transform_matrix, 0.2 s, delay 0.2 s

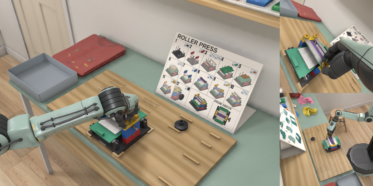R 558 10 148, 6 7 -100, 72 68 9, 15, tips 17 39 148, 31 72 149, 8 73 150, -13 51 67. Base. Camera 174 -765 965, 40 67 -62, 84 -54 -4
matrix: -0.687 0.724 0.063 0.558 0.727 0.683 0.065 0.010 0.004 0.091 -0.996 0.148; gripper: 0.015; thumb: 0.017 0.039 0.148; index: 0.031 0.072 0.149; middle: 0.008 0.073 0.150; ring: -0.013 0.051 0.067
base: 0.000 0.000 0.000

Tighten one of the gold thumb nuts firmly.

matrix: -0.281 0.955 0.095 0.558 0.960 0.279 0.031 0.010 0.003 0.099 -0.995 0.147; gripper: 0.000; thumb: 0.023 0.069 0.136; index: 0.028 0.057 0.144; middle: 0.007 0.056 0.142; ring: -0.013 0.052 0.067
base: 0.000 0.000 -0.001
